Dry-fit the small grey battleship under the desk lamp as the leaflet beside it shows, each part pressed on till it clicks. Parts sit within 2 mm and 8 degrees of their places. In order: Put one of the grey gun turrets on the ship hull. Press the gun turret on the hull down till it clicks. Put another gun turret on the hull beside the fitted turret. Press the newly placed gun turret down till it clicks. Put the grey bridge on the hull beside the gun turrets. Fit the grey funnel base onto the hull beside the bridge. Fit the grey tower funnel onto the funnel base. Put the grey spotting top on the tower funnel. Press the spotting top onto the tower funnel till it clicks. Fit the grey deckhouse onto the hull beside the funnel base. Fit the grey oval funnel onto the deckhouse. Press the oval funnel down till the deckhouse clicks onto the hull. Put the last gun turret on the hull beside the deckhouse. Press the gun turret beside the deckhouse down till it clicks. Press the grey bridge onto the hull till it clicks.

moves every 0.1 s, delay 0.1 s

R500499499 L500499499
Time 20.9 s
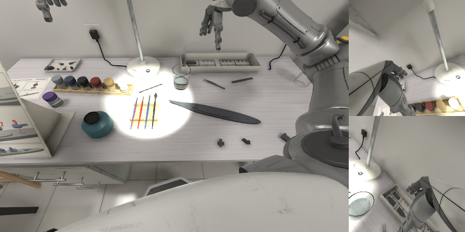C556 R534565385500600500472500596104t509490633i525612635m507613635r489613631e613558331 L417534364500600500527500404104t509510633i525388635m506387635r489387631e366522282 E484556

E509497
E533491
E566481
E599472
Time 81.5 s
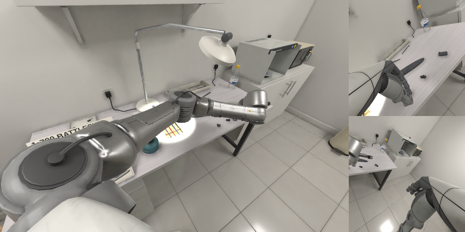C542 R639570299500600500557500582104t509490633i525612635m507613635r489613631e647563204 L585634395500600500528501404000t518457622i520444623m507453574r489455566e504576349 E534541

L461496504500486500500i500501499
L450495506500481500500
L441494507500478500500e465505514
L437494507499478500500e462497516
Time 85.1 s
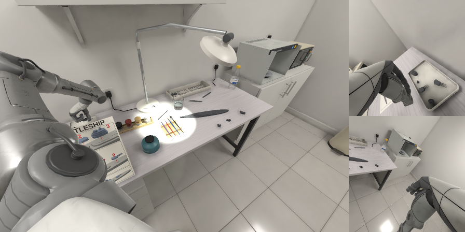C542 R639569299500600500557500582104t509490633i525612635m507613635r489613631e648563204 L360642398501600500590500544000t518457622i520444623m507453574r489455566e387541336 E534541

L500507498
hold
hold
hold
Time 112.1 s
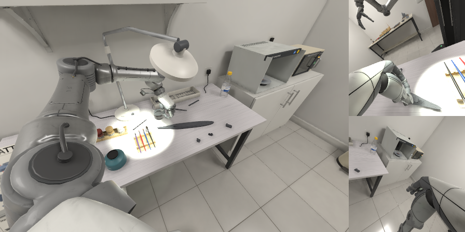C542 R638570298500600500557500582104t509490633i525612635m507613635r489613631e646563202 L488633396499600500424499565000t519456622i520443624m507453574r489455566e415549357 E534541

B447529503
Li500501499 B444530504
B444531504
B446530503
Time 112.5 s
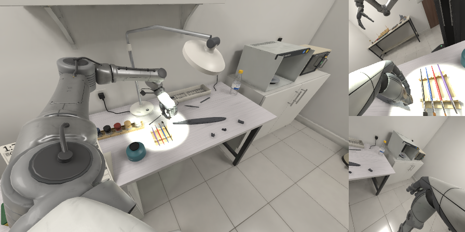C542 R639570299500600500557500582104t509490633i525612635m507613635r489613631e648563203 L489633396500600500424500565000t519456622i520443624m507453574r489455566e416549358 E534541

B450527503
B457524503
B465520502
B474514501
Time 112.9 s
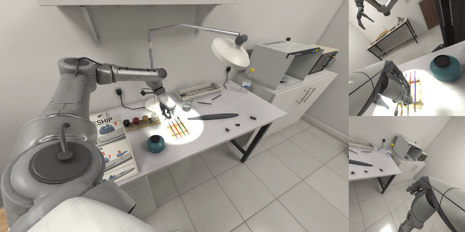C542 R639569299500600500557500582104t509490633i525612635m507613635r489613631e647563203 L490633397500600500424500565000t519456622i520443624m507453574r489455566e416550358 E534541

B485508501
hold
hold
hold
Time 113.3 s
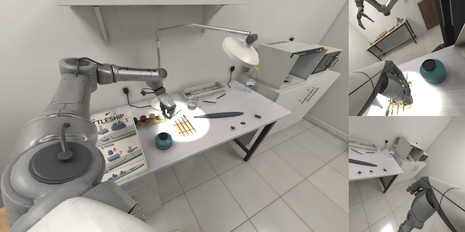C542 R640569299500600500557500582104t509490633i525612635m507613635r489613631e649564204 L490633397500600500424500565000t519456622i520443624m507453574r489455566e418550359 E534541

hold
hold
hold
Li500502499
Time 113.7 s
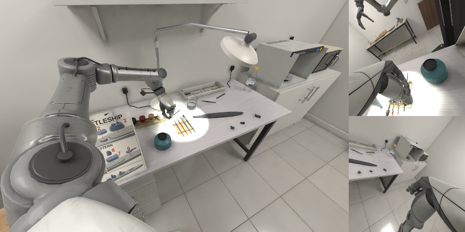C542 R639570299500600500557500582104t509490633i525612635m507613635r489613631e648563203 L489633396500600500424500565000t519456622i520443624m507453574r489455566e416550358 E534541

hold
hold
hold
L492494504500495500500i501502499
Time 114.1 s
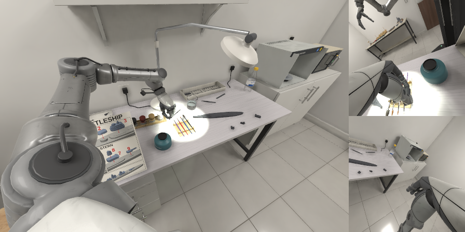C542 R639570299500600500557500582104t509490633i525612635m507613635r489613631e648563203 L489633396500600500424500565000t519456622i520443624m507453574r489455566e416550358 E534541

L484490511500488500500
L473489519500480500500
L465490525500474500500
L458491530500469500500e480489488
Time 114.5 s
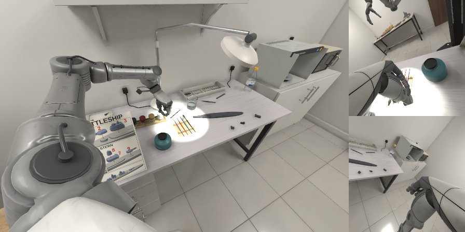C542 R639570299500600500557500582104t509490633i525612635m507613635r489613631e648563203 L482630402499600500414499551000t519456622i520443623m507453574r489455566e411547355 E534541

L455493532501466500500
L454493532501465500500
L452495531501465500500
L452496529501465500500
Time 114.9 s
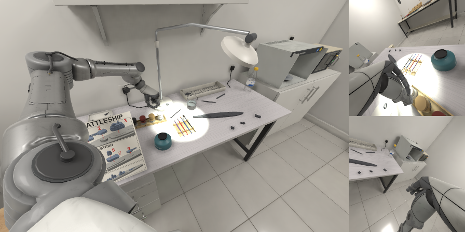C542 R639570299500600500557500582104t509490633i525612635m507613635r489613631e648563203 L464627416499600500400499505000t519456622i520443623m507453574r489455566e402543349 E534541

L452497528501465500500e488492490
L452497525501465500500e490490491
L453497523501466500500
L452498520501466501500
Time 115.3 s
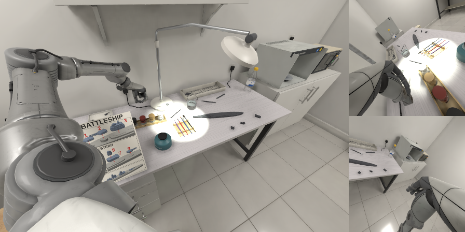C542 R639570299500600500557500582104t509490633i525612635m507613635r489613631e648563203 L443626428500600499411500454000t519456622i520443623m507453574r489455566e396539344 E534541

L450499516501465501500
L450500512501465501500
L449501508501465501500
L450502503501465501500
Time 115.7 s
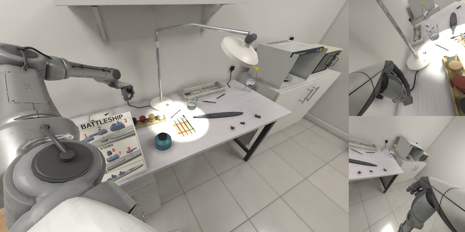C542 R639570299500600500557500582104t509490633i525612635m507613635r489613631e648563203 L421626436500600499447499415000t519456622i520443623m507453574r489455566e392536339 E534541

L450503499501465500500
L449504493501466500500
L448506486501466501500
L447508479501466501500
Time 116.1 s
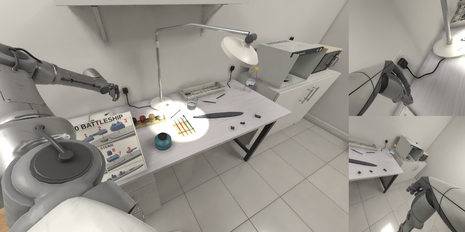C542 R639570299500600500557500582104t509490633i525612635m507613635r489613631e648563203 L399628437501600499496499400000t519456622i520443623m507453574r489455566e387534335 E534541

L447509474501466501500
L448510469501467500500
L452513465500470500500
L456516462500473500500
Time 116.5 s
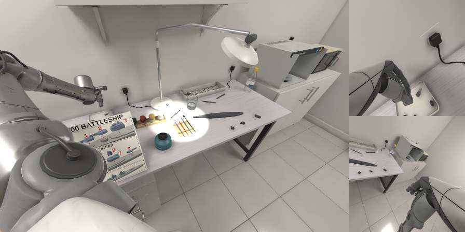C542 R639570299500600500557500582104t509490633i525612635m507613635r489613631e648563203 L376632426500600500545500411000t519456622i520443623m507453574r489455566e382532329 E534541

L462519463500476500500
L471520470500482500500
L480521477500488501500
L489518486500493501500
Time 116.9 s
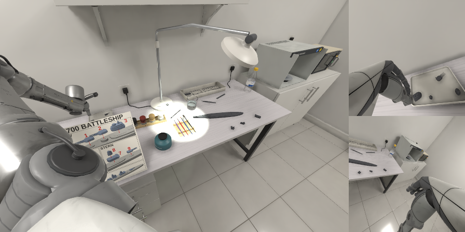C542 R639570299500600500557500582104t509490633i525612635m507613635r489613631e648563204 L359641412500600500573500431000t519456622i520443623m507453574r489455566e380532326 E534541

L495513493500497500500
L499506497
L501501498
hold
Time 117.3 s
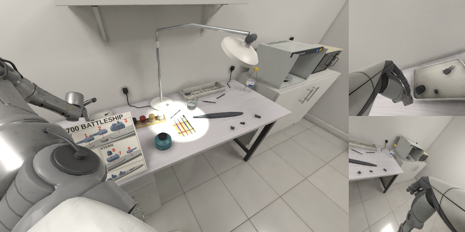C542 R639570299500600500557500582104t509490633i525612635m507613635r489613631e648563204 L356647408500600500577500436000t519456622i520443623m507453574r489455566e381535327 E534541

hold
hold
hold
hold
L501498499
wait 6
L503501502
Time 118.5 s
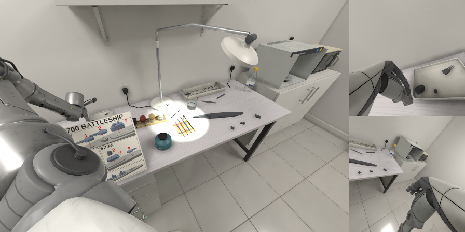C542 R639570299500600500557500582104t509490633i525612635m507613635r489613631e648563204 L356647408500600500577500436000t519456622i520443623m507453574r489455566e381535327 E534541

L505504506
L507507510500501500500
L508508511500502500500
L507509508
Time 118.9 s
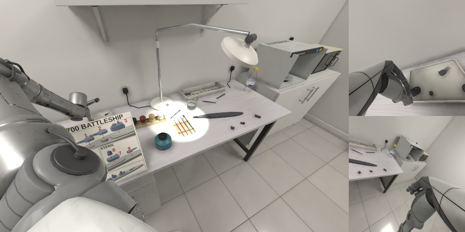C542 R639570299500600500557500582104t509490633i525612635m507613635r489613631e648563204 L358650412500600500576500435000t519456622i520443623m507453574r489455566e382537329 E534541

L503509503
L501507500
L500504499
Li500503499
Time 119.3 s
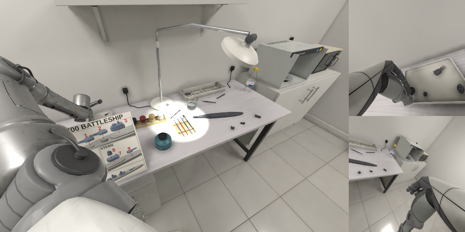C542 R639570299500600500557500582104t509490633i525612635m507613635r489613631e648563204 L360653413500600500576500435000t519456622i520443623m507453574r489455566e383541332 E534541

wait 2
Lt500497500
hold
Li500503499
hold
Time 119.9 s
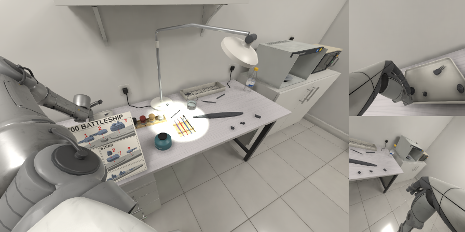C542 R639570299500600500557500582104t509490633i525612635m507613635r489613631e648563204 L360654414500600500576500435000t519455622i519443624m507453574r489455566e383541332 E534541

Lt500496499i500504498
L500500499
hold
L500501499
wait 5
L500501502
L499501505
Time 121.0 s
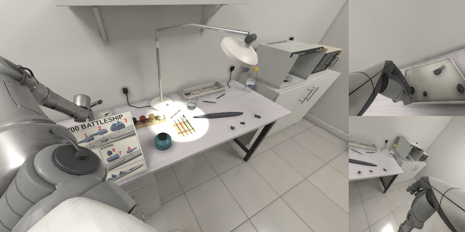C542 R639570299500600500557500582104t509490633i525612635m507613635r489613631e648563204 L359654414500600500576500435000t519455622i519443624m507453574r489455566e383542333 E534541

L499501507500501500500
L499501507t500497500
L500501506
L500500504
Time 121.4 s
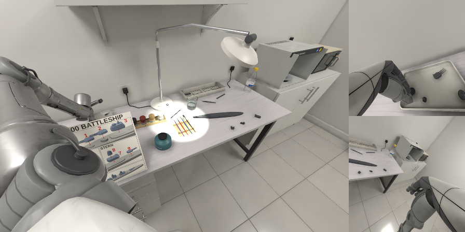C542 R639570299500600500557500582104t509490633i525612635m507613635r489613631e648563204 L359654417500600500575500434000t519454622i519443624m507453574r489455566e384543334 E534541

L500498502
L500495500
L500492499
L499490498
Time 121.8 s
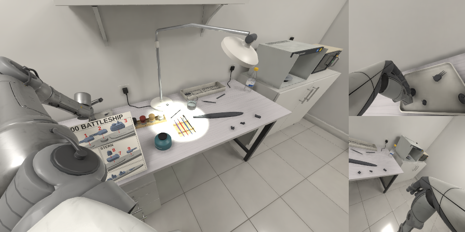C542 R639570299500600500557500582104t509490633i525612635m507613635r489613631e648563204 L359653418500600500575500434000t519455623i519443624m507453574r489455566e385543334 E534541

L497491494t500502499i500499499m500500501r500500501
L493493490t498510500i499491500m500500502r500501504
L491494489t497516500i498485500m500500506r500501505
L492495489r500501504
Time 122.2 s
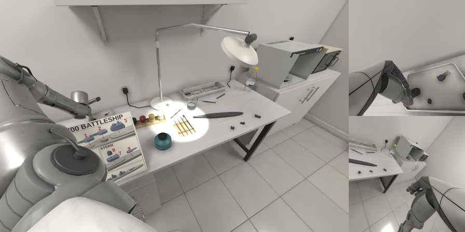C542 R639570299500600500557500582104t509490633i525612635m507613635r489613631e648563204 L357650415500600500575500434000t518461622i519438623m507453575r489456568e383540332 E534541

L493495491m500500502
L495496493m500500501
L498497495
hold
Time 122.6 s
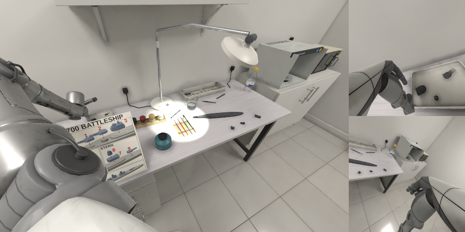C542 R639570299500600500557500582104t509490633i525612635m507613635r489613631e648563204 L354649412500600500575500434015t516471622i517427624m507453579r489457571e382538330 E534541

L500499499
hold
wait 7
L503499501500501501500
L506500504
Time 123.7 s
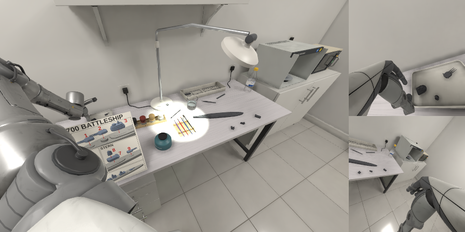C542 R639570299500600500557500582104t509490633i525612635m507613635r489613631e648563204 L355649413500600500575500434015t516471622i517427624m507453580r489457571e382538330 E534541

L510501508501501500500
L511503509501501500500
L508508506500501500500
L504512502
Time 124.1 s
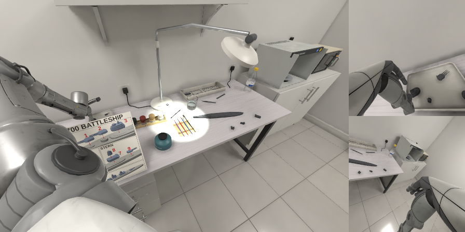C542 R639570299500600500557500582104t509490633i525612635m507613635r489613631e648563204 L358651416500600500574500433015t516471622i517427624m507453580r489457571e383541332 E534541

L502512499
L501510499
L500506499
L500504499
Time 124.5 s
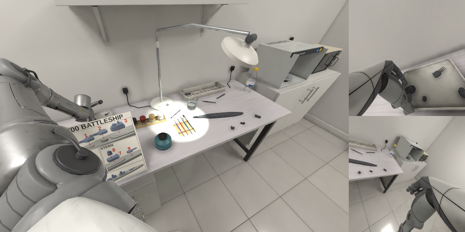C542 R639570299500600500557500582104t509490633i525612635m507613635r489613631e648563204 L359656417500600500574500433015t516471622i517427624m507453580r489457571e384544334 E534541

hold
hold
hold
Lt501496500i501504500
Lt501495500i501505500
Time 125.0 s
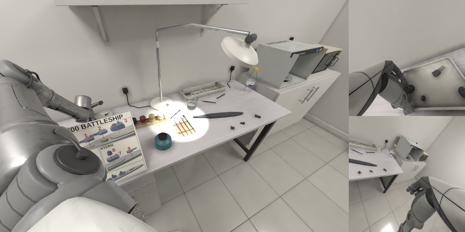C542 R639570299500600500557500582104t509490633i525612635m507613635r489613631e648563204 L359657417500600500574500433015t516471622i517427624m507453580r489457571e384545334 E534541

Lt501495500i501505500
Lt501495500i500505500
Lt501495500i500505500
Lt501495500i500505500
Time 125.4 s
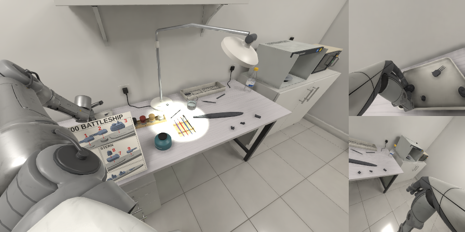C542 R639570299500600500557500582104t509490633i525612635m507613635r489613631e648563204 L359657417500600500574500433006t517465623i518433624m507453580r489457571e384545334 E534541

Lt500497499i500503498m500500499r500500499
Lm500500498r500499498
Lm500500497r500500497
Lm500500497r500500497
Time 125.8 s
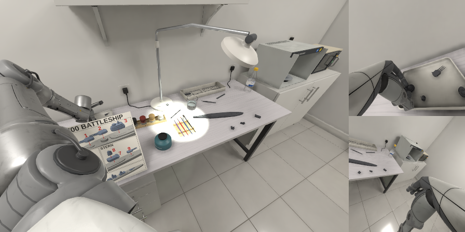C542 R639570299500600500557500582104t509490633i525612635m507613635r489613631e648563204 L359657417500600500574500433005t517465623i518434624m507453578r489456569e384545334 E534541

hold
hold
L500497498
L500494498m500499499r500499499
L500490499
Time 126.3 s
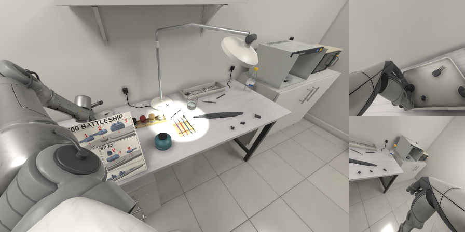C542 R639570299500600500557500582104t509490633i525612635m507613635r489613631e648563204 L359656416500600500574500433005t517465623i518434624m507453576r489457567e384545334 E534541

L500488499
L500487499
L500487499
L501489499
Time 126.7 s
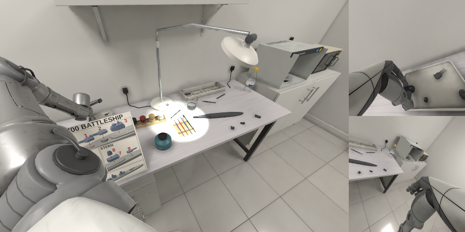C542 R639570299500600500557500582104t509490633i525612635m507613635r489613631e648563204 L359652416500600500574500433005t517464622i518435623m507453575r489456566e383542333 E534541

L501492499
hold
hold
hold
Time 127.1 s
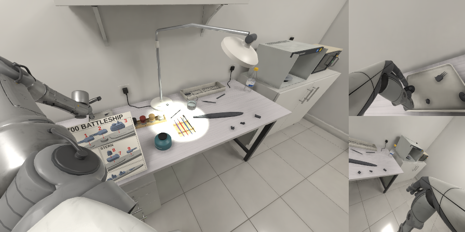C542 R639570299500600500557500582104t509490633i525612635m507613635r489613631e648563204 L359649417500600500574500433005t517464622i518435623m507453575r489456566e383540332 E534541

L503489501500502500500
L508478505500504500500
L520471513500510500500
L533471522500516500500
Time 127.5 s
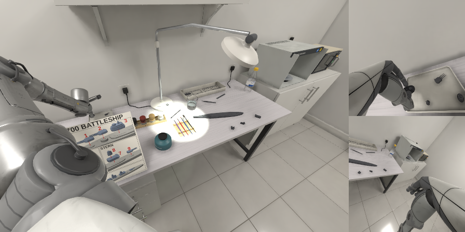C542 R639570299500600500557500582104t509490633i525612635m507613635r489613631e648563203 L362643419500600500571500429005t517464622i518435623m507453575r489456566e383536330 E534541

L543474527500522500500
L550479529500526500500
L555484527501529500500e509500510
L558486523501531499500
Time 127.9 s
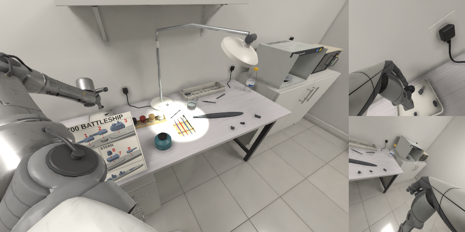C542 R639570299500600500557500582104t509490633i525612635m507613635r489613631e648563204 L378634429499600500547500412005t517464622i518435623m507453575r489456566e384536331 E534541

L561488517500534499500
L561491511500535500500
L560493506500535500500
L560495501500536499500
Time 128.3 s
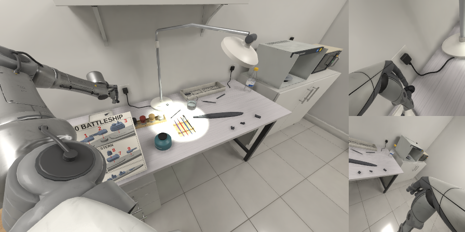C542 R639570299500600500557500582104t509490633i525612635m507613635r489613631e648563203 L404630437499600500499500400005t517464622i518435623m507453575r489456566e388536336 E534541

L558496495500536500500
L558497490500536500500
L557498485500536500500
L556499481500536500500
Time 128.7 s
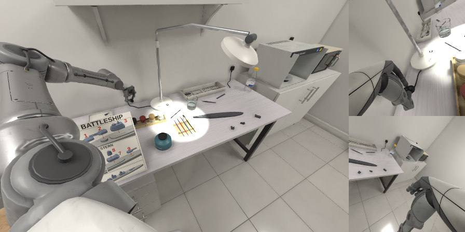C542 R639570299500600500557500582104t509490633i525612635m507613635r489613631e648563203 L429629437500600501448500414004t517464622i518435623m507453575r489456566e393536341 E534541

L554500478499537500500e515512515
L554501476499537500500e518513517
L553501474499536499500e518515516
L552502471499536500500e521516518
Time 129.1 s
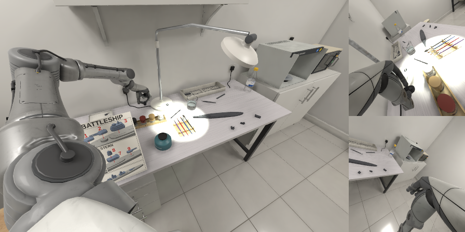C542 R639570299500600500557500582104t509490633i525612635m507613635r489613631e648563203 L456629427500600501409501459004t517464622i518435623m507453575r489456566e400542347 E534541

L551503470499537500500e524517518
L550503469499536500500e527517519
L549505468499536501500e530517518
L548505468499536501500e535518520
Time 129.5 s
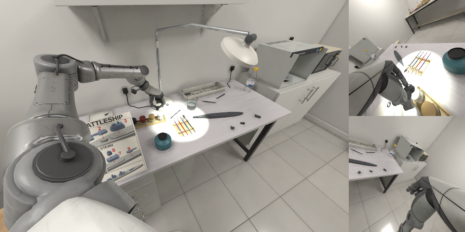C542 R639570299500600500557500582104t509490633i525612635m507613635r489613631e648563203 L476630416501600501400501506004t517464622i518435623m507453575r489456566e407546353 E534541

L546505469499535501500e538517519
L543505471499533500500e540516517
L537505475499528500500e536514514
L529504480499522501500e533513511
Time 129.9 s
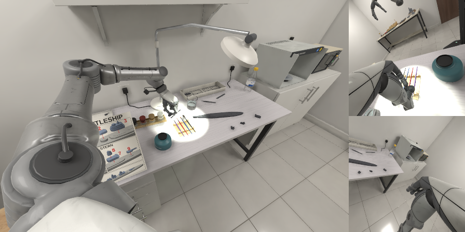C542 R639570299500600500557500582104t509490633i525612635m507613635r489613631e648563203 L496633403501600500417500555004t517464622i518435623m507453575r489456566e421552360 E534541

L519504486500515501500e526508508
L512503491500509500500e518505505
L505501495500504500500e510506503
L501501498e504504501
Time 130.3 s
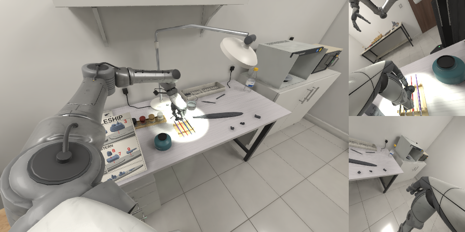C542 R639571299500600500557500582104t509490633i525612635m507613635r489613631e648564203 L506636397500600500433500575004t517464622i518435623m507453575r489456566e431557363 E534541

hold
hold
hold
hold
